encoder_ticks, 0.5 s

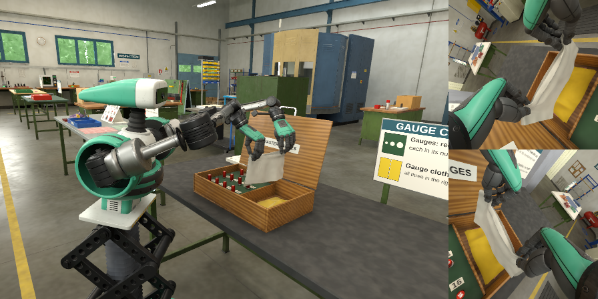R joints 121 -5 -88 76 -104 98 -87, 492 142 262, 0 1 -100, 97 -26 0, 0, tips 15 33 124, 23 48 125, 3 49 127, -13 47 122, -27 48 110. L joints 119 47 -96 66 118 -77 -54, 616 256 265, 14 14 -98, -33 94 9, 0, tips 15 -37 126, 23 -51 126, 4 -49 127, -13 -47 122, -28 -49 110. Torso joints 227. Base. Camera 471 -978 573, -9 96 -25, 99 10 3
3430,1990,1042,2911,860,3163,1059,0,15,33,124,23,48,125,3,49,127,-13,47,122,-27,48,110,3407,2578,957,2801,3395,1173,1434,0,15,-37,126,23,-51,126,4,-49,127,-13,-47,122,-28,-49,110,227,0,0,2048

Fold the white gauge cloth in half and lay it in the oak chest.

3429,1991,1041,2913,860,3163,1059,0,18,59,113,19,33,117,5,39,121,-13,48,122,-27,48,110,3405,2578,957,2800,3395,1174,1431,0,19,-70,110,19,-32,117,5,-39,121,-13,-47,122,-28,-49,110,227,0,0,2048
